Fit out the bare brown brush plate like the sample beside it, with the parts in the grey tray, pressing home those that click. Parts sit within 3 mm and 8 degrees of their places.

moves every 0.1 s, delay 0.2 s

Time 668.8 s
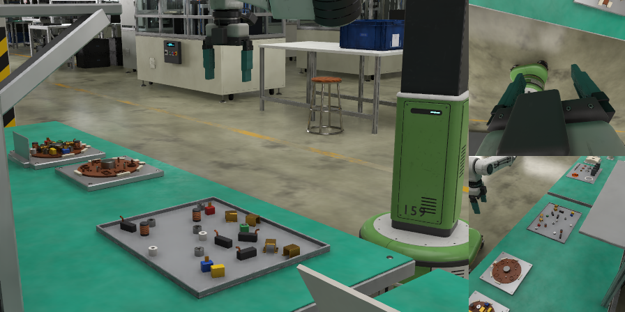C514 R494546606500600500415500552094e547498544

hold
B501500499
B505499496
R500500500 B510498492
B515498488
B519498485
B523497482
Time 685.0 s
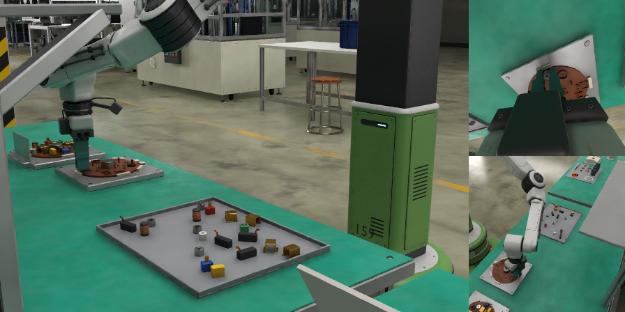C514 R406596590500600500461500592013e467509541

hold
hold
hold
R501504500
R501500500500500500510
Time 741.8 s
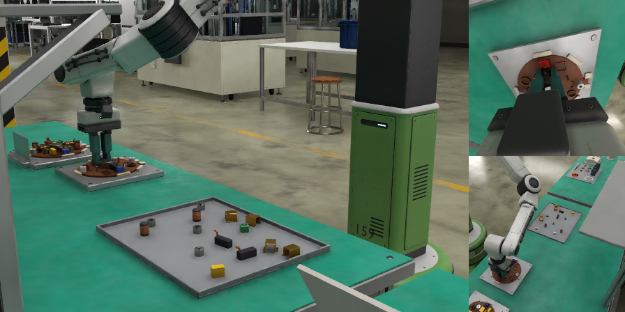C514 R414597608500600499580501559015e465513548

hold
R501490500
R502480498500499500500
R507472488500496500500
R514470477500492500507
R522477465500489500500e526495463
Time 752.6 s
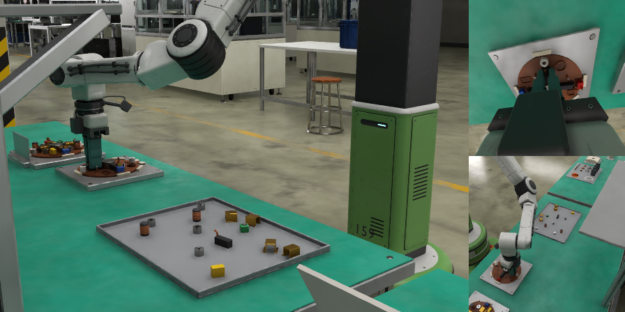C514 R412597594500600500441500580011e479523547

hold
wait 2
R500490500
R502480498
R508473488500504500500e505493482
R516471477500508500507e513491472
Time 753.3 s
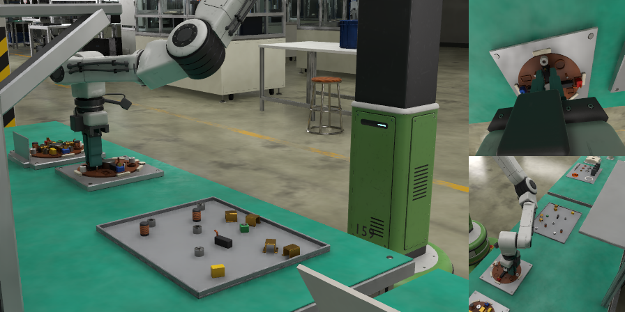C514 R412594595500600500441500580015e479523547

R524478466500512499500e524493467
R530489459500515499500e533494466
R532496456500516499500e538492466
R533498455500516500500e539489467
R533500455500516500500e539487468
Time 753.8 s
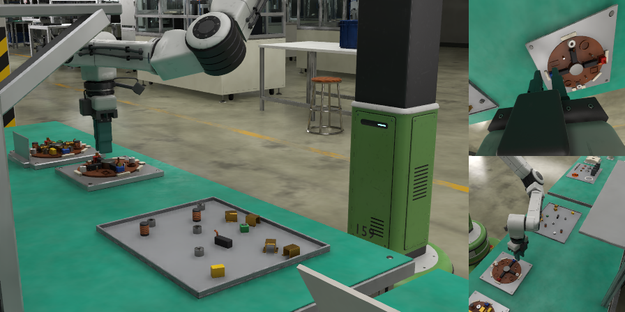C514 R424583578500600500457500591022e489520532

R533500455500516499500
R532500455500516499500
R532500455500516499500
R533500455499516499500
R533500455499516500500e537475479
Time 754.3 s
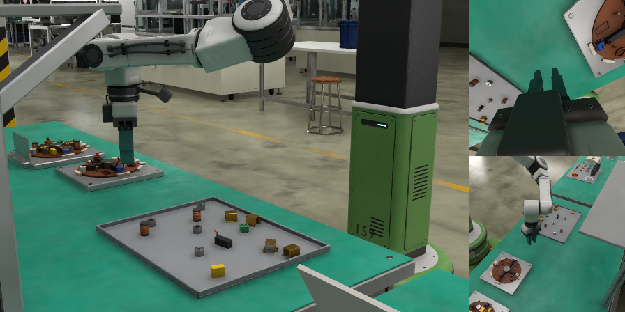C514 R441583554500600500487500599022e511512516

R532499456500516500500
R532499455500516499500
R532500455500516499500
R532500455500516500500
R532500456500516500500
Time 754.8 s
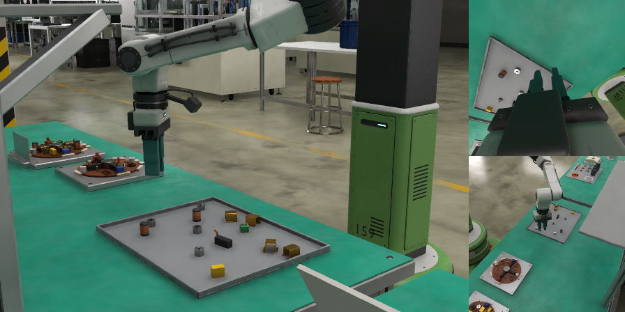C514 R459583529500600499517501599022e532499505

R532500456500516500500
R532500455500516500500e526478497
R532500455500516500500e523479498
R532502456500516500500e521484500
R531506457500516500500
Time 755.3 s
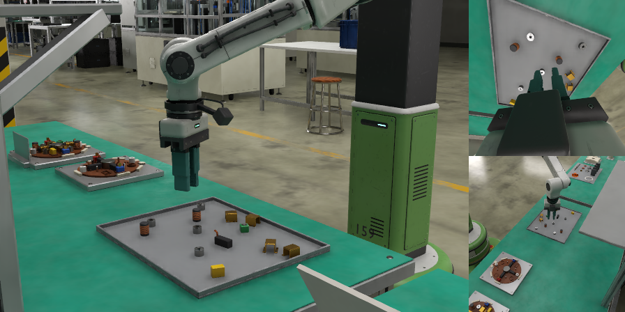C514 R477583505500600500546500589022e549487503

R528512461500514500500
R523519469500512500500
R513520482499507500500
R505516493499503500500
R501509499
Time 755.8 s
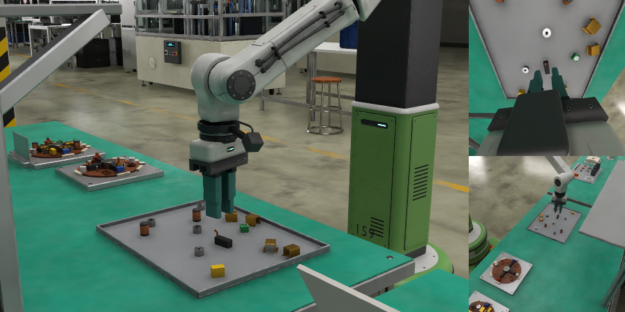C514 R491590485500600500566500575022e557484504

hold
hold
hold
R499504500
R499509500
R500513501
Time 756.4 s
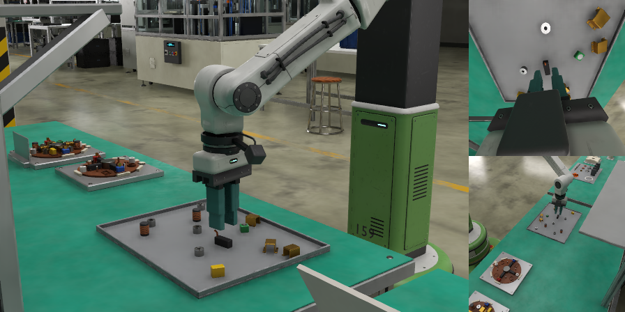C514 R492593484500600500567501574022e557487505

R500513501
R500511501
R500508500e495503500
R501505500
hold
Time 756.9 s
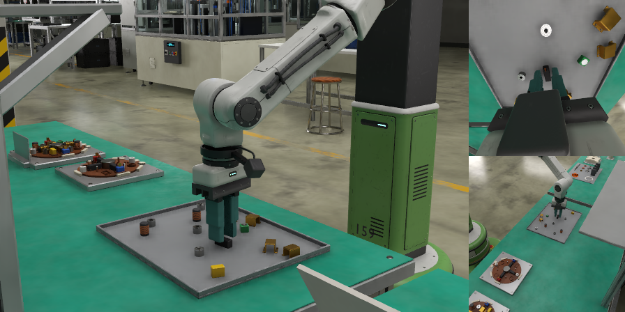C514 R492599484500600500567500574022e555491506

R500500500
R499499500500500500478
hold
hold
hold
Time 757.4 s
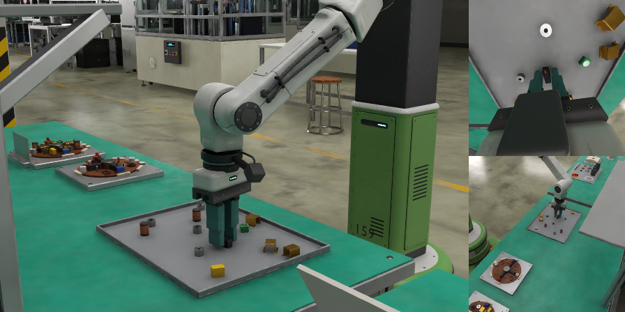C514 R492600484500600500567500574022e554492506

hold
hold
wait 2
R500491500
R500480502500501500500
R495470510500504500500
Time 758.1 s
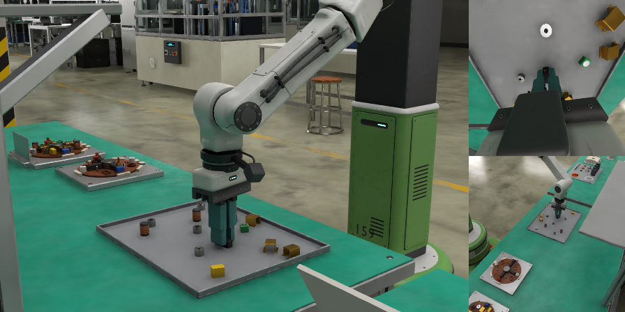C514 R492600484500600500567500574011e554492506

R489466520500508500500
R483471532500514500500e496480491
R478481542501518500500e488487491
R476490546501519500500e481495492
R476494546500518500500e476500493
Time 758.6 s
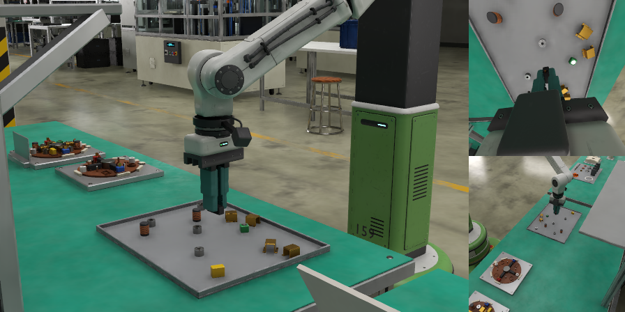C514 R487586492499600499576501565011e556482503

R476497546500518500500e472501493
R476499546501519500500e469505495
R476500545501519500500
R476500545500519500500
R476500546500519500500
